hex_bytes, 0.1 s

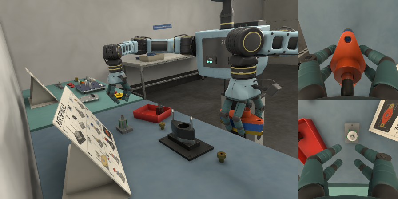R -166 287 961, 1 100 1, -85 2 -53, 26, tips 19 -21 131, 19 21 131, -19 21 131, -19 -21 132. L 226 266 533, 0 100 0, -85 0 -53, 42, tips 19 28 130, 19 -30 131, -19 -30 131, -19 29 131. Base. Camera 1297, -3 30 95, 99 11 0

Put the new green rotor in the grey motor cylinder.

7FC80580F800800800C3D800800800800800800800800800800800800800800800800800800C30800800800800800800800800800800800800800800800
